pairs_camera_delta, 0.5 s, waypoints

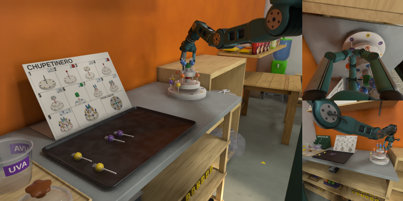R 207 -203 1415, -10 96 27, 49 28 -83, 5, tips 0 -11 152, 9 5 152, -10 6 152. Base. Camera 1237, -1 -94 -33

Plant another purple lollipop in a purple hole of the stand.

position x=-1 y=+7 z=+3 rotation rx=+0.2 ry=+0.3 rz=+0.2 grip=-5 thumb thumb_x=+0 thumb_y=+3 thumb_z=-1 index index_x=-4 index_y=-2 index_z=-2 middle middle_x=+4 middle_y=-2 middle_z=-2 | base forward=+0 left=+0 turn_left=+0.0
